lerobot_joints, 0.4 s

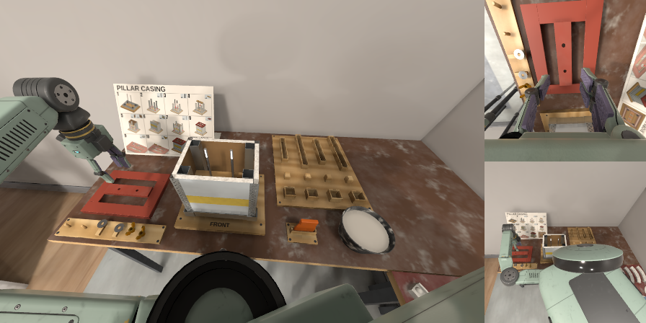R joints -79 105 81 93 74 98 -81, 677 265 125, -1 -1 -100, 90 -43 0, 54. Torso joints 611. Base. Head -17 47. Camera 232 -23 529, 65 -20 -73, -30 -95 0
{"j1.pos": -78.8, "j2.pos": 104.8, "j3.pos": 81.4, "j4.pos": 93.0, "j5.pos": 74.2, "j6.pos": 97.7, "j7.pos": -80.6, "grip.pos": 45, "t1.pos": 611.3, "forward.pos": 0.0, "left.pos": 0.0, "turn_left.pos": 0.0, "pan.pos": -17.3, "tilt.pos": 46.9}

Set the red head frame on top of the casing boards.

{"j1.pos": -78.8, "j2.pos": 104.4, "j3.pos": 83.0, "j4.pos": 91.4, "j5.pos": 75.7, "j6.pos": 96.7, "j7.pos": -81.5, "grip.pos": 45, "t1.pos": 611.3, "forward.pos": 0.0, "left.pos": 0.2, "turn_left.pos": 0.0, "pan.pos": -17.3, "tilt.pos": 46.9}
